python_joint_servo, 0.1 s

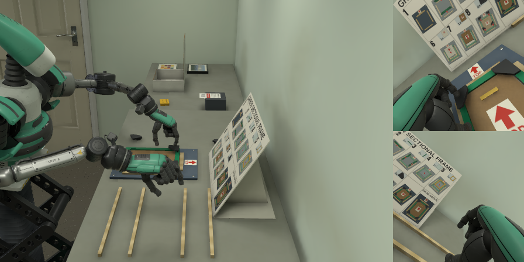R joints 86 86 -75 119 49 -39 48, 571 -330 163, 47 4 -88, 88 7 47, 35, tips 15 12 124, 15 81 125, 7 43 74, -10 40 66, -22 39 59. L joints 77 52 -68 116 48 -81 61, 529 151 60, 0 0 -100, -100 -1 0, 36, tips 15 -12 124, 15 -81 126, 6 -44 74, -10 -40 66, -21 -39 60. Torso joints 231. Base. Camera 638 -1286 760, 0 91 -41, 100 0 2
right.servo_j([1.503, 1.507, -1.303, 2.077, 0.855, -0.687, 0.833])
right.gripper.move(0.035)
right.move_thumb(0.015, 0.012, 0.124)
right.move_index(0.015, 0.081, 0.125)
right.move_middle(0.007, 0.043, 0.074)
right.move_ring(-0.010, 0.040, 0.066)
right.move_little(-0.022, 0.039, 0.059)
left.servo_j([1.337, 0.910, -1.194, 2.030, 0.836, -1.418, 1.068])
left.gripper.move(0.036)
left.move_thumb(0.015, -0.012, 0.124)
left.move_index(0.015, -0.081, 0.126)
left.move_middle(0.006, -0.044, 0.074)
left.move_ring(-0.010, -0.040, 0.066)
left.move_little(-0.021, -0.039, 0.060)
torso.move(0.231)
base.move(0.000, 0.000, 0.000)

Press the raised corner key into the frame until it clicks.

right.move_thumb(0.015, 0.012, 0.125)
right.move_middle(0.007, 0.044, 0.074)
right.move_little(-0.021, 0.040, 0.059)
left.servo_j([1.327, 0.908, -1.200, 2.029, 0.826, -1.413, 1.073])
left.move_thumb(0.014, -0.011, 0.124)
left.move_middle(0.006, -0.044, 0.073)
